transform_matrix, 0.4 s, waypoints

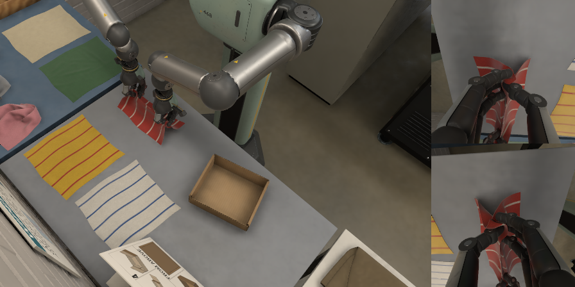R 357 -223 76, 1 1 -100, -100 6 -1, 0, tips 0 -7 143, 23 -3 143, 0 11 147, -23 -2 145. L 371 -46 77, 1 0 -100, 100 -6 1, 0, tips 0 8 144, 23 6 143, 0 -9 146, -23 0 144. Base. Camera 903 499 1202, -44 -26 -86, -62 78 8
right matrix: -0.057 -0.998 0.005 0.357 -0.998 0.057 0.005 -0.223 -0.006 -0.005 -1.000 0.076; gripper: 0.000; thumb: 0.000 -0.007 0.143; index: 0.023 -0.003 0.143; middle: 0.000 0.011 0.147; ring: -0.023 -0.002 0.145
left matrix: 0.057 0.998 0.006 0.371 0.998 -0.057 0.001 -0.046 0.001 0.006 -1.000 0.077; gripper: 0.000; thumb: 0.000 0.008 0.144; index: 0.023 0.006 0.143; middle: 0.000 -0.009 0.146; ring: -0.023 0.000 0.144
base: 0.000 0.000 0.000

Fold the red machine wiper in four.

right matrix: -0.057 -0.998 -0.004 0.346 -0.998 0.057 -0.001 -0.223 0.002 0.003 -1.000 0.120; thumb: 0.000 0.002 0.138; index: 0.023 -0.004 0.143; middle: 0.000 0.002 0.143; ring: -0.023 -0.008 0.143
left matrix: 0.055 0.998 0.005 0.359 0.998 -0.055 0.005 -0.045 0.006 0.004 -1.000 0.120; thumb: 0.000 -0.005 0.137; index: 0.023 0.007 0.143; middle: 0.000 0.000 0.143; ring: -0.023 0.004 0.143
